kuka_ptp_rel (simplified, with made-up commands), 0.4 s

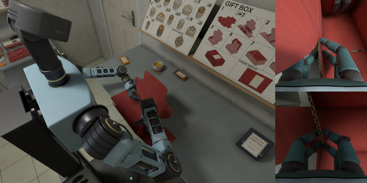R joints 32 35 -68 111 42 -91 -21, 344 -101 835, 0 0 -100, 4 100 0, 0, tips 18 -7 131, 19 9 131, -19 7 131, -19 -8 131. L joints 15 35 -33 80 99 -66 -4, 430 107 847, -1 -85 -52, -100 4 -5, 0, tips 19 3 130, 19 -10 131, -19 -6 130, -19 8 130. Torso joints 782. Base. Camera 45 -478 1703, 36 56 -75, 80 -60 -6

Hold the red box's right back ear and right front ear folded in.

R: PTP_REL {A1 -0.76, A2 -0.53, A3 -0.78, A4 -2.15, A5 -1.14, A6 2.01, A7 -0.57}
R: GRIP(0.2)
L: PTP_REL {A1 -0.05, A2 0.04, A3 0.01, A4 0.10, A5 0.00, A6 0.02, A7 0.03}
L: GRIP(0.2)
